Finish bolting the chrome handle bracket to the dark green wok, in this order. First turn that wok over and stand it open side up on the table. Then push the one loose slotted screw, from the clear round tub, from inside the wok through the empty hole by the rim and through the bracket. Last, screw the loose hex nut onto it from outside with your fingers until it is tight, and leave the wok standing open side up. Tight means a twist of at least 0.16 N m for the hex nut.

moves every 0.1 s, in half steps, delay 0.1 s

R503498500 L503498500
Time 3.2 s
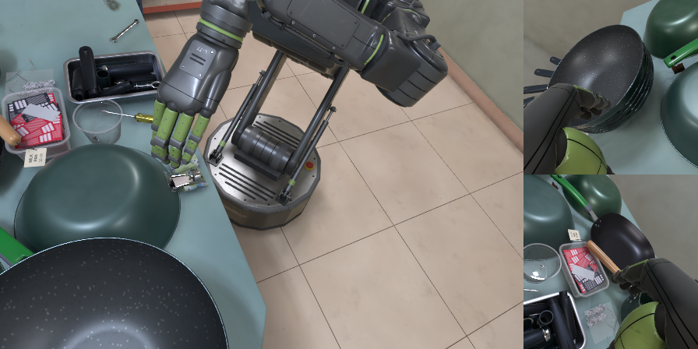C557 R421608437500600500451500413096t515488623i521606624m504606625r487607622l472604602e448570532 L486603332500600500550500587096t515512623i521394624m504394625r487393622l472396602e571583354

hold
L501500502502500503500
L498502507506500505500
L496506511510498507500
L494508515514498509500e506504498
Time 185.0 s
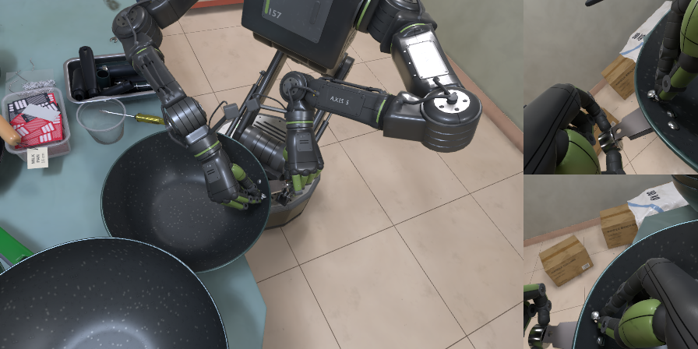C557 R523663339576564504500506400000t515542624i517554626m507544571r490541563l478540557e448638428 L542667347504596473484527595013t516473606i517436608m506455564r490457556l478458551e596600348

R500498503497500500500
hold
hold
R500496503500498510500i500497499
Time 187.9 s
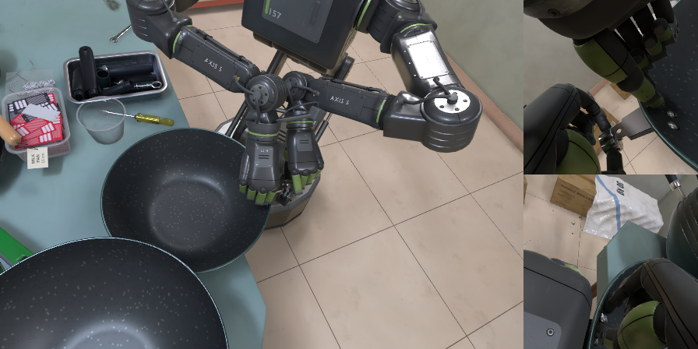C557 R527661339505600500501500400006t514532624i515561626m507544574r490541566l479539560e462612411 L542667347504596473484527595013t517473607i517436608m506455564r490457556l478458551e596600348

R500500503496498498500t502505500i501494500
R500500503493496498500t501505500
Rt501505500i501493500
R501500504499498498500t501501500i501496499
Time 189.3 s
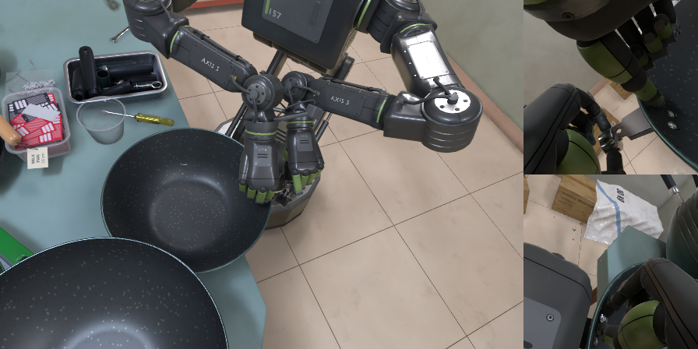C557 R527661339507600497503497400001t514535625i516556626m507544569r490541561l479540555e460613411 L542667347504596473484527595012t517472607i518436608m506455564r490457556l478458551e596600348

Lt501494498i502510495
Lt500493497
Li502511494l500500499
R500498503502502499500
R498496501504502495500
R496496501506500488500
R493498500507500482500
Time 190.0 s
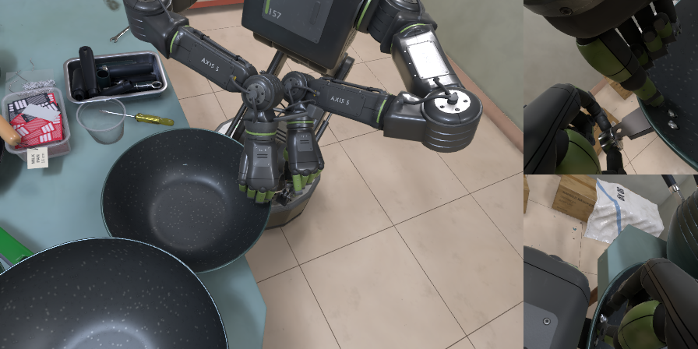C557 R527661339508600499503499400000t514535625i516556626m507544569r490541561l479540555e460613412 L542667347504596473484528595012t517472607i518436608m506455563r490457556l478458551e596600348

R492498499509500478500
R492498499510502477500
R492498499510502480500
R493498500506500485500e490506507 Lt500494498i501510495
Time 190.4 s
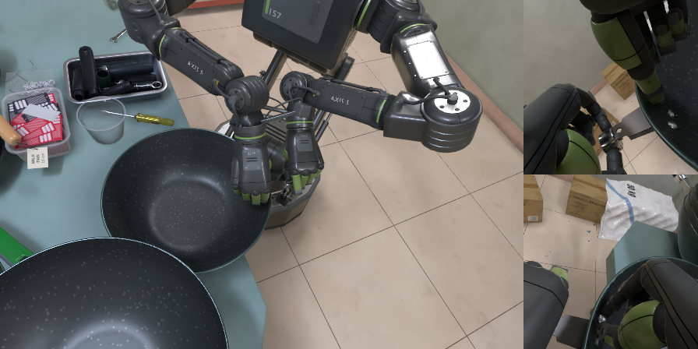C557 R526661339524597505503505400000t514535624i516556626m507544569r490541561l479540555e457616414 L542667347504596473484528595012t517472607i518436608m506455563r490457556l478458551e596600348

R496498501501500492500t502507498i501496499m500500499l500500499 Lt500497499i501507496
R498498501500500497500 Lt500498499i501506497
hold
Lm500500501l501500501
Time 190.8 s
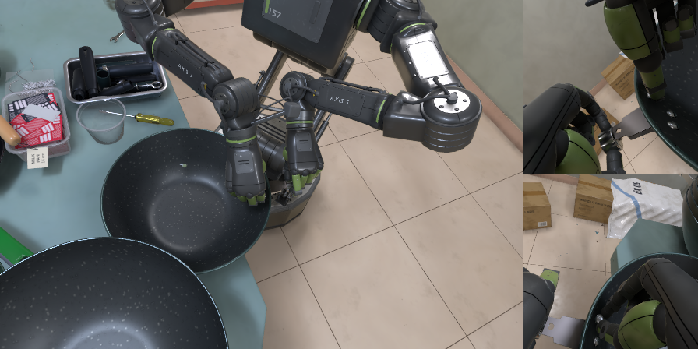C557 R525661338531595508503508400000t515537624i516555626m507544568r490541561l478540555e456617415 L542667347504596473484528595012t517472607i518435608m506455563r490457556l478458551e596600348

Rt501503499i500497499
Rt500501500i500499500
Rt500499500i500501500
Rt500496500i500503500
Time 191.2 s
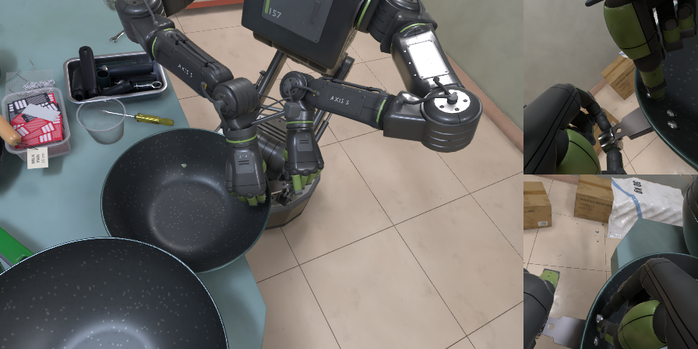C557 R525661338531595508503508400000t514538624i516555626m507544568r490541561l478540555e456617415 L542667347504596473484527595012t517472607i518435608m506455564r490457556l478458551e596600348

Rt501494500i500505500
Rt501491500i499509499m500500502r500500502l500500502
Rt501494501i499507500m500499504l501499503
Rt500498501m500500505
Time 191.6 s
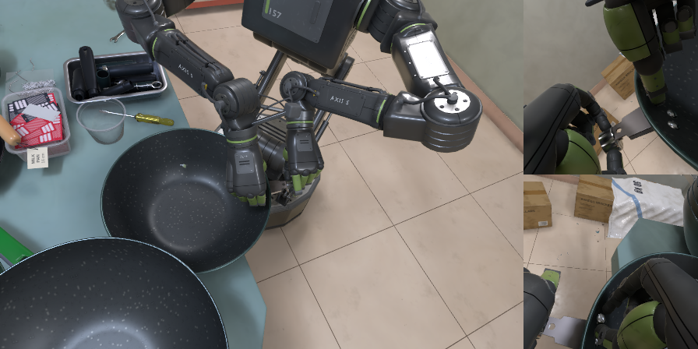C557 R525661338531595508503508400008t515530624i516562625m507544569r490541562l478540556e456617415 L542667347504596473484527595012t517472607i518435608m506455564r490457556l478458551e596600348

Rm500499503r500500502l501499502
Rt500501500m499500502r500500502l500500502
R498498504
R497498502r500499501
R494496502502502499500r500499501
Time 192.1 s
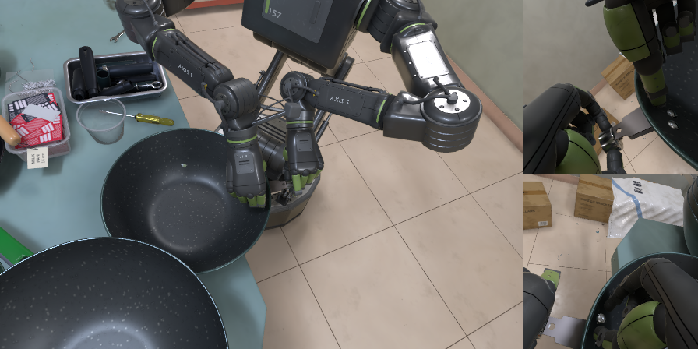C557 R525661339531595508503508400009t515530625i515565626m506543574r490541564l479539559e456617415 L542667347504596473484528595012t517472607i518435608m506455564r490457556l478458551e596600348

R490492500510508493500r500499501
R487490500520518487500
R487492500524522485500
R486492501524522485500
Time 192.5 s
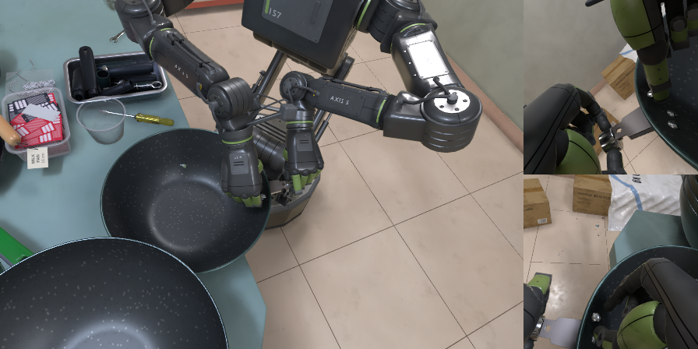C557 R524660338536592514497516401009t515530625i515565626m506543574r490540566l479539559e456617415 L542667347504596473484528595012t517472607i518435608m506455564r490457556l478458551e596600348

R484492499525524484500
R487492500524524482500
R490496500520522483500
R491496502515518486500
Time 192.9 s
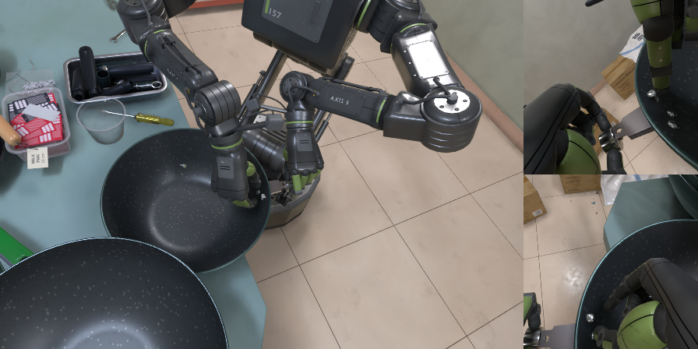C557 R521658338552583522483535408009t515530625i515565626m506543574r490540566l479539559e457618414 L542667347504596473484528595012t517472607i518435608m506455564r490457556l478458551e596600348

R494498502508510491500
hold
hold
hold
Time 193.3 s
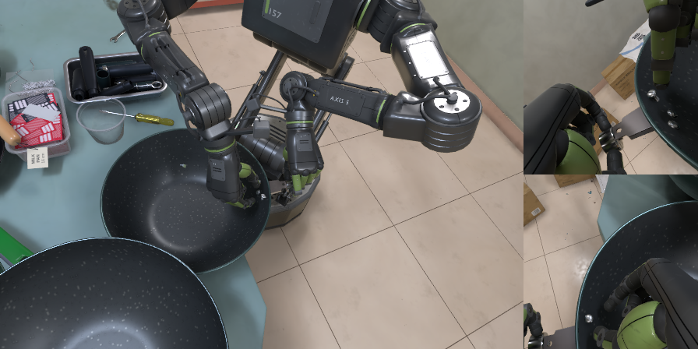C557 R521658338559577523479543412009t515530625i515565626m506543574r490540566l479539559e457619415 L542667347504596473484528595012t517472607i518435608m506455564r490457556l478458551e596600348

Rt500498500i500502500m500500501
Rt500490502i500512502m500501512
Rt500476502i501525502m499512533
Rt500466499i504533499m498542546
Rt500469496i507527496m499554537
Ri507516496m502547516
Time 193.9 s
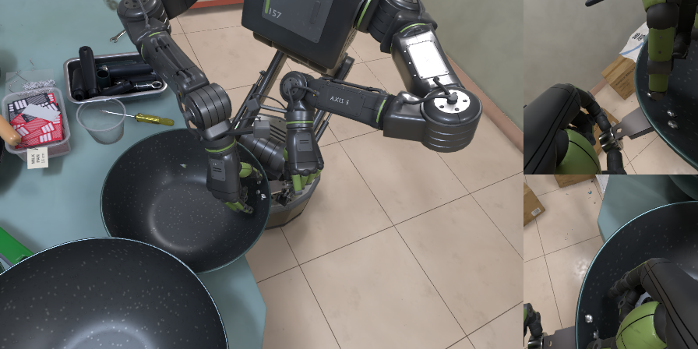C557 R521658338559577523479543412051t515507627i517590628m505556609r490540566l479539559e457619415 L542667347504596473484528595012t517472607i518435608m506455564r490457556l478458551e596600348

Ri504507498m502526502
Rm501511499
Rt500499500
hold
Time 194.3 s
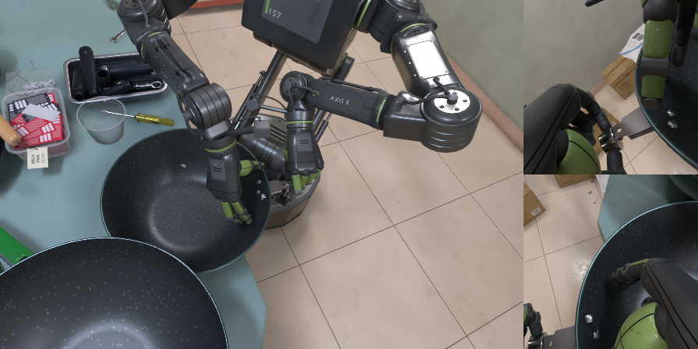C557 R521658338559577523479543412096t515488623i523606624m506605625r490540566l479539559e457619415 L542667347504596473484528595012t517472607i518435608m506455564r490457556l478458551e596600348

hold
hold
Rt500504501i500497501m500497500
Rt500510501i500491501m500494500
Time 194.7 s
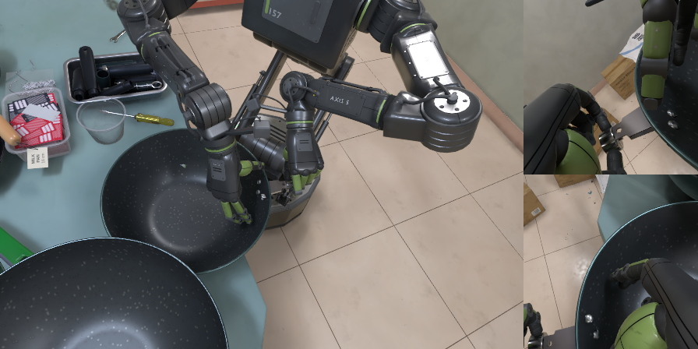C557 R521658338559577523479543412096t515488623i523606624m506606625r490540566l479539559e457619415 L542667347504596473484528595012t517472607i518435608m506455564r490457556l478458551e596600348

Rt500510501
Rt500508500i500494500m500494500
Rt500507500i500494500m500495500
Rt500507500i500494500m500494500
